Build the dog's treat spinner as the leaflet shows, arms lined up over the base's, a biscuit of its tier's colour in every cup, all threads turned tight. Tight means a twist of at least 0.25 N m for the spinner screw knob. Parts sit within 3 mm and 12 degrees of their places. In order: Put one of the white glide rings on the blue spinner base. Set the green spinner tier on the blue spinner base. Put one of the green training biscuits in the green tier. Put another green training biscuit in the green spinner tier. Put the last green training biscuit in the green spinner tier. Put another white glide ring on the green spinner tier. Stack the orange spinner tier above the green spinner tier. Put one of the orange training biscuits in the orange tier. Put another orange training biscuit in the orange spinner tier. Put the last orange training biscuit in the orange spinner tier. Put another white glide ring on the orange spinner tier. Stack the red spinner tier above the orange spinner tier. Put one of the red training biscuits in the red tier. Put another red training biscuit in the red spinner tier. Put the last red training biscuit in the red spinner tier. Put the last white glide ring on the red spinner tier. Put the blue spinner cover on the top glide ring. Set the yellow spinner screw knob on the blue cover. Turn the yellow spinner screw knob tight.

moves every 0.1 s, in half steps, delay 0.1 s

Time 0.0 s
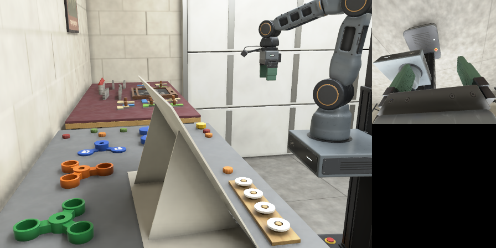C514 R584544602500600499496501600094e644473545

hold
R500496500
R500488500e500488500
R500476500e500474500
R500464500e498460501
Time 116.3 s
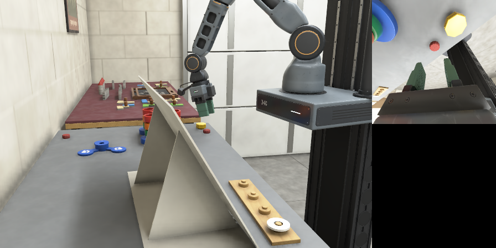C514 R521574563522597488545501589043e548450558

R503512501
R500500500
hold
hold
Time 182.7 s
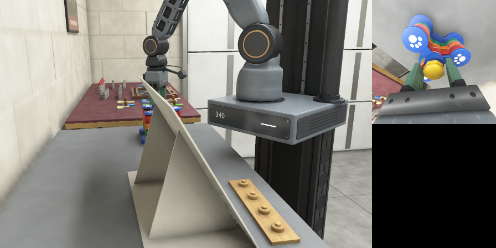C514 R474558548500600500475500403050e519439527

R500500500500396500500
R500500500500390500500
R500500500500390500500
R500500500500392500500
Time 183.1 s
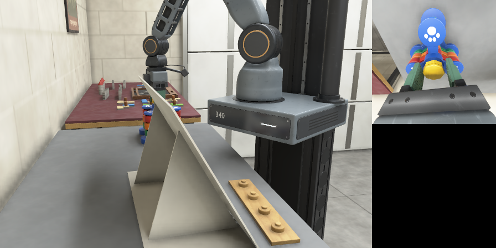C514 R474558548500600500541500409050e519439527

R500500500500392500500
R500500500500390500500
R500500500500390500500
R501500502500392500500
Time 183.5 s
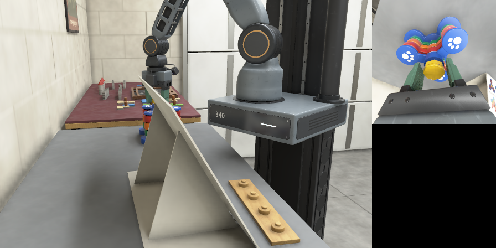C514 R474558548500600500593500464050e519439527

R500500500500390500500
R500500500500390500500
R500500500500392500500
R500500500500392500500
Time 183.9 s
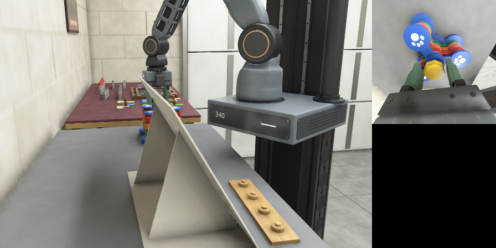C514 R474558548500600500591500541050e519439527

R500500500502390499500
R500500500502392499500
R500500500500392500500
R500500500500390500500
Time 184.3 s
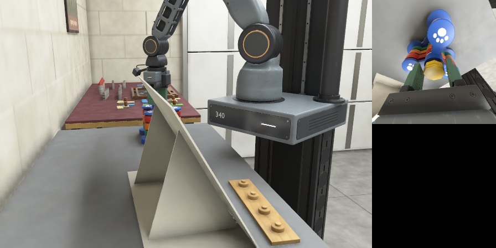C514 R474558548500600500527500596050e519439527

R500498500500390500500
R500498500500390500500
R500500500500390500500
R500500500500392500500
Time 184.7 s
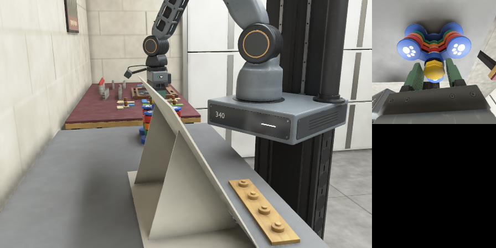C514 R474558548500600500459500591050e519438527

R500500500500390500500
R500500500500392500500
R500500500500392500500
R500500500500392500500
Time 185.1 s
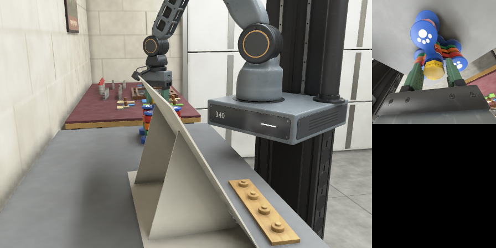C514 R474558548500600499404500527050e519439527

R500500500500392500500
R500500500501398502480
R500500500501434502500
hold
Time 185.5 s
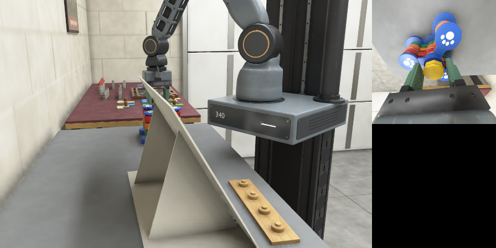C514 R474558548500600499408500462050e519439527

R500500500500496500500
hold
hold
R500500500500508500500
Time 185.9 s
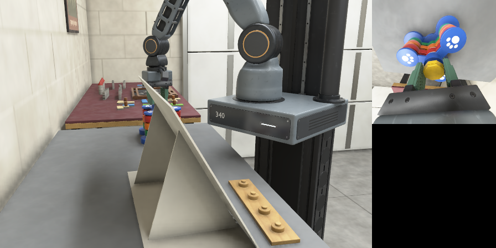C514 R474558548500600500413499451041e519438527

R500500500500544500500
R500500500500584500500
R500500500500606500500
R500500500500608500500
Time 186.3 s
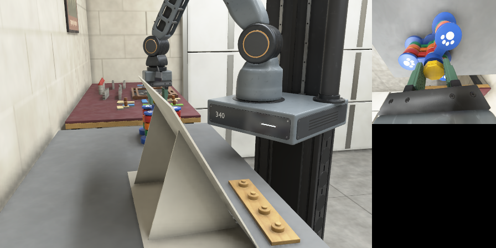C514 R474558548500600500402500479040e519438527

R500500500500610500500
R500500500500608500500
R500500500500608500500
R500500500498610501500
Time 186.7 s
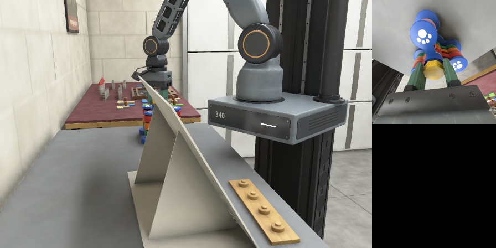C514 R474558548500600500415500553040e519438527

R500500500498608501500
R500500500498610501500
R500500500500610500500
R500500500500608500500
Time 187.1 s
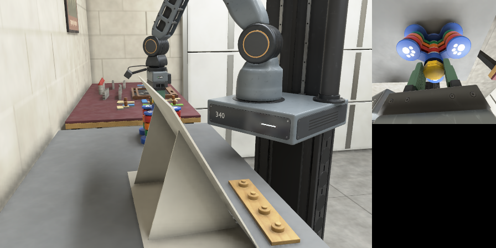C514 R474558548500600500488500599040e519439527

R500500500500610500500
R500500500498610501500
R500500500498608501500
R500500500498610501500
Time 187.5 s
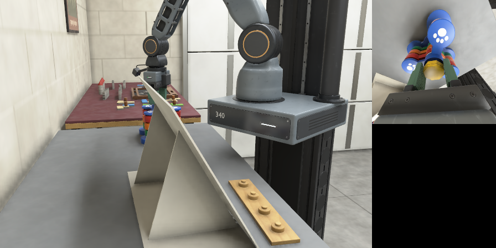C514 R474558548500600500553500585040e519439527

R500500500498608501500
R500500500498608501500
R500500500498608501500
R500500500499610503500
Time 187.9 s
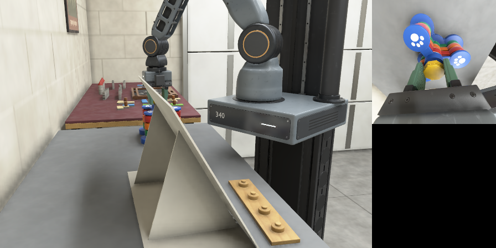C514 R474558548500600500597500523040e519439527

R500500500501610502500
R500500500501608502500
R500500500501608502500
R500500500501610502500
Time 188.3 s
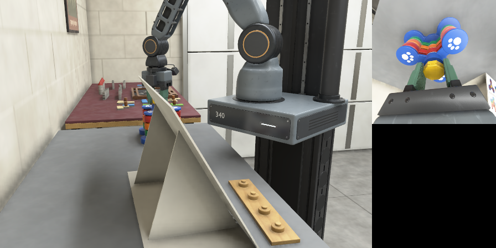C514 R474558548501600500585499447040e519439527

R500500500501610502500
R500500500501608502500
R499500498501608502500
R499500498501602502500
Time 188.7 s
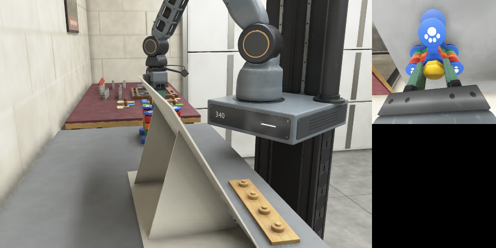C514 R474558548500600499522499403040e519439527

R499500498501568502500
hold
hold
hold
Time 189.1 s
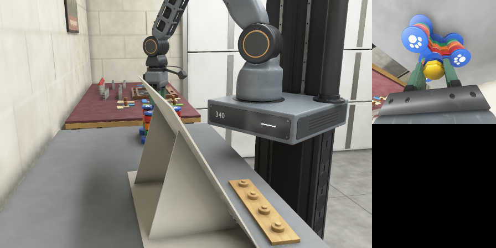C514 R474558548500600499474499404040e519439527

R500500500500500500510
hold
hold
hold
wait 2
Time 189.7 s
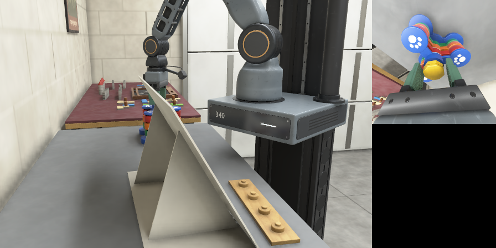C514 R474558548500600499473499404050e519439527

R498500501500476500500
R498500501500434500500
R500500500500404500500
R502500499500392500500
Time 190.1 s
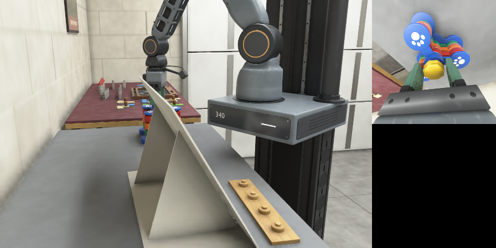C514 R474558548500600499494499400050e518439527

R500500500500390500500
R500500500501390502500
R500500500500390500500
R500500500500390500500
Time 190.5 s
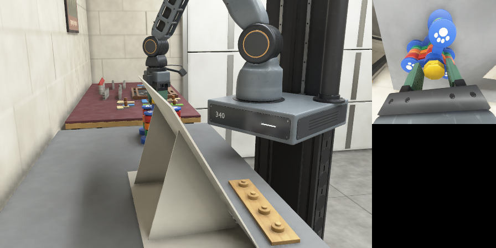C514 R474559548500600500565500424050e519439527

R500500500500392500500
R500500500500392500500
R500500500500390500500
R500500500500390500500
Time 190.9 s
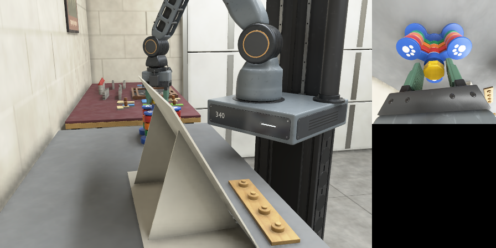C514 R474558548500600499600500503050e519439527

R500500500500390500500
R500500500500392500500
R500500500500390500500
R500500500500392500500
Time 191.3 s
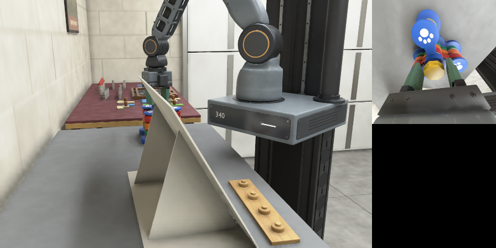C514 R474559548500600499575500566050e518439527

R500500500500392500500
R500500500500390500500
R500500500501390502500
R500500500501392502500
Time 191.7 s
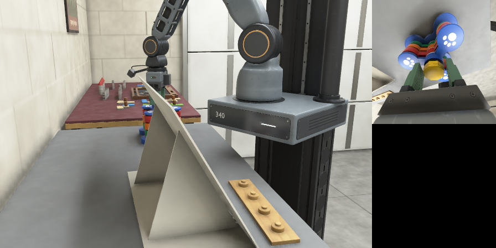C514 R474559548500600499506501600050e518439527

R500498500502392499500
R500498500502390499500
R499500498500390500500
R500500500500392500500
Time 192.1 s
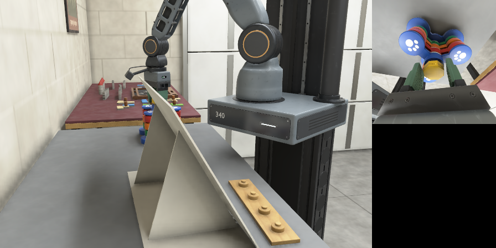C514 R474558548500600500434500575050e519439527

R500500500500390500500
R500500500500392500500
R500500500500392500500
R500500500500390500500
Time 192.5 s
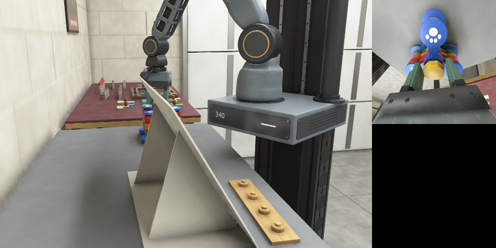C514 R474558548500600500400500507050e519439527

R500500500500414500480
R500500500500456500500
R500500500500488500500
hold
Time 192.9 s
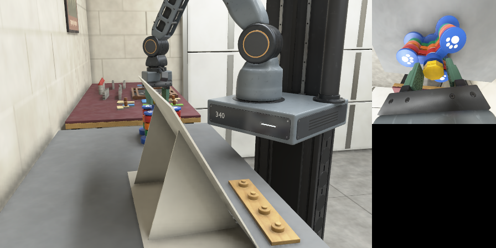C514 R474558548500600500413500451050e519439527

hold
hold
hold
hold
